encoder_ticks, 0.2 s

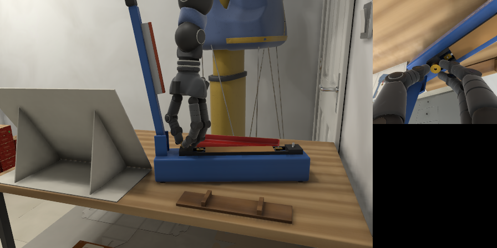R joints 15 108 -73 91 -33 9 94, 253 -1004 112, -2 -13 -99, 99 -15 0, 19, tips 0 -23 177, 15 19 179, -15 18 178. Torso joints 908. Base. Camera 693 -1597 356, -57 78 -27, 81 58 -4
2214,3279,1218,3081,1675,2153,3122,19,0,-23,177,15,19,179,-15,18,178,908,0,0,2048

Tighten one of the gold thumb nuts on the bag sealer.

2234,3270,1221,3071,1633,2154,3251,17,0,-23,177,15,18,178,-15,15,178,908,0,0,2048
